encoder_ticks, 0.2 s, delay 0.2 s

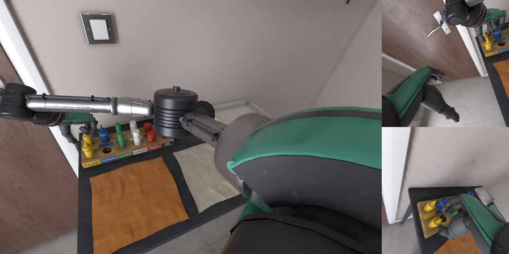R joints 80 21 -77 68 39 -106 111, 617 -181 110, 1 -1 -100, 32 -95 1, 36, tips 15 21 124, 24 72 126, 6 72 125, -10 40 66, -21 39 60. L joints 73 39 -65 124 43 -98 71, 461 64 192, 0 0 -100, -100 0 0, 96, tips 15 12 123, 21 -106 124, 4 -106 125, -13 -107 122, -28 -104 102. Torso joints 259. Base. Head -50 35. Camera 104 -68 523, 45 -63 -63, -76 -64 8
2962,2283,1174,2817,2489,837,3313,36,15,21,124,24,72,126,6,72,125,-10,40,66,-21,39,60,2877,2488,1305,3455,2539,933,2857,96,15,12,123,21,-106,124,4,-106,125,-13,-107,122,-28,-104,102,259,0,0,2048,1476,2451

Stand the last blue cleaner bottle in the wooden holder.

3001,2341,1197,2893,2516,799,3294,36,15,21,124,24,72,126,6,72,125,-10,40,65,-21,39,59,2876,2487,1303,3455,2537,934,2858,96,15,12,123,21,-106,124,4,-106,125,-13,-107,122,-28,-104,102,260,0,0,2048,1476,2451
